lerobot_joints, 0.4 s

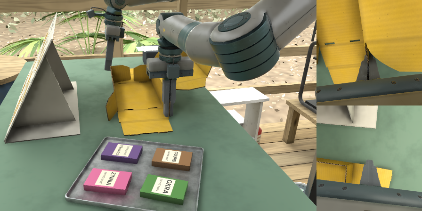R joints 68 10 -74 52 63 -77 21, 788 -78 57, 15 5 -99, 33 -95 0, 0. L joints 54 39 -77 109 60 -89 -2, 522 191 15, 1 1 -100, -93 -36 -1, 2. Torso joints 788. Base. Camera 440 1044 434, 12 -90 -42, -99 -14 1
{"right_j1.pos": 68.3, "right_j2.pos": 10.1, "right_j3.pos": -74.2, "right_j4.pos": 51.9, "right_j5.pos": 62.7, "right_j6.pos": -77.0, "right_j7.pos": 21.2, "right_grip.pos": 0, "left_j1.pos": 53.9, "left_j2.pos": 39.0, "left_j3.pos": -77.3, "left_j4.pos": 108.6, "left_j5.pos": 59.7, "left_j6.pos": -89.0, "left_j7.pos": -2.1, "left_grip.pos": 2, "t1.pos": 787.5, "forward.pos": 0.0, "left.pos": 0.0, "turn_left.pos": 0.0}

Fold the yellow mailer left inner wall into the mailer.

{"right_j1.pos": 67.7, "right_j2.pos": 21.0, "right_j3.pos": -74.5, "right_j4.pos": 59.4, "right_j5.pos": 68.0, "right_j6.pos": -83.7, "right_j7.pos": 17.5, "right_grip.pos": 0, "left_j1.pos": 53.4, "left_j2.pos": 38.4, "left_j3.pos": -77.9, "left_j4.pos": 107.3, "left_j5.pos": 59.8, "left_j6.pos": -88.7, "left_j7.pos": -2.8, "left_grip.pos": 0, "t1.pos": 786.5, "forward.pos": 0.0, "left.pos": 0.0, "turn_left.pos": 0.0}
